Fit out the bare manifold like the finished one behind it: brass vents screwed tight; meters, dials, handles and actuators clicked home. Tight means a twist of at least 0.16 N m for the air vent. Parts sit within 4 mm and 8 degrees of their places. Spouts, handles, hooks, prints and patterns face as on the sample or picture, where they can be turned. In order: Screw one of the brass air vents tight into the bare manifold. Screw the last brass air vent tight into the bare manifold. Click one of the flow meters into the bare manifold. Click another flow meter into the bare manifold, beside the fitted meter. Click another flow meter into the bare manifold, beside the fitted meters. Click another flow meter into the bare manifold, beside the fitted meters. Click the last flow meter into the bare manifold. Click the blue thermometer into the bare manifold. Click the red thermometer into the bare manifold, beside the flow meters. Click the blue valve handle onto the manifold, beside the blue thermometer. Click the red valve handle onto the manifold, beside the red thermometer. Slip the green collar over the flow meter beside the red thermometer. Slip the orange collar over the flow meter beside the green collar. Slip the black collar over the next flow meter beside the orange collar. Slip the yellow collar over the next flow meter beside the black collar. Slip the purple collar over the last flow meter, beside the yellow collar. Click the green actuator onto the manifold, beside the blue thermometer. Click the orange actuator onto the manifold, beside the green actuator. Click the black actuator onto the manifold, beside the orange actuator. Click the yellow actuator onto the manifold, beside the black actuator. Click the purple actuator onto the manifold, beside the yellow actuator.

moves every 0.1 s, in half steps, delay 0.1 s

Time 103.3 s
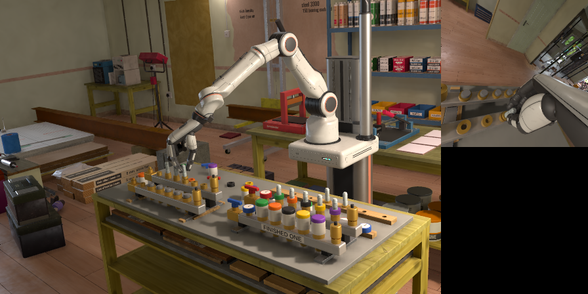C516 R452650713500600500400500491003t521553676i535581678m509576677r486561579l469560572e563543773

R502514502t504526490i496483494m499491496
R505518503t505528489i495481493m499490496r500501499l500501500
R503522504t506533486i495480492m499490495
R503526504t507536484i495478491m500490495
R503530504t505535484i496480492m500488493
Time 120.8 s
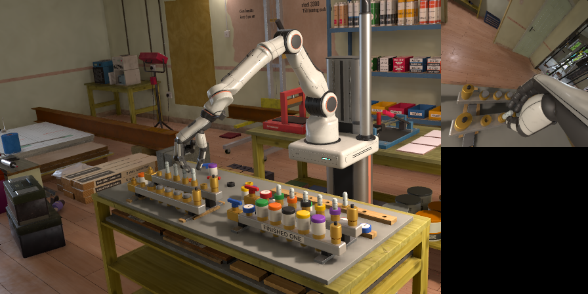C516 R462644702500600500401500483019t521546677i533587678m509586678r486556591l470555584e569540772

R587476474500486500500r500501502
R602494468500486500500
R604502467500486498500
R604508467502484498500
R602510468502484498500
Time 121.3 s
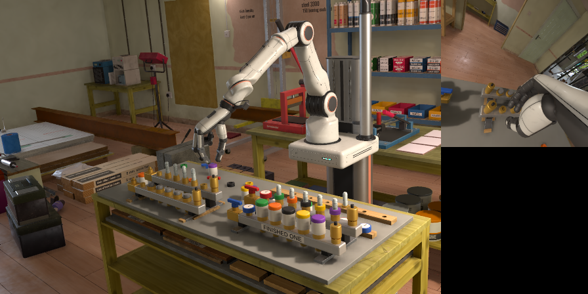C516 R484638695499600499404499472020t521545677i533587678m509587678r486557594l470555585e582533777

R604510467500484498500
R604512469500486498500
R601514470500486498500
R601514470500484498500
R601514470499484496500
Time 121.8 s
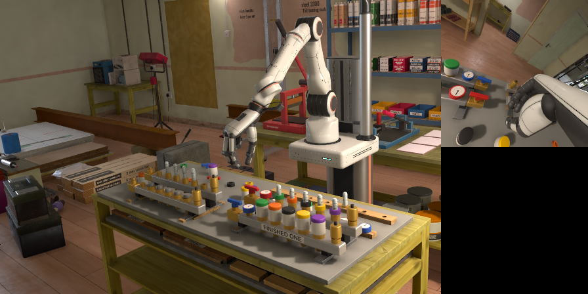C516 R512641686498600500409498459020t521545677i533587678m509587678r486557594l470555585e593530780

R602514470499484496500
R600516468500486498500
R598514468500486498500
R601516470500484498500
R601514470500484498500
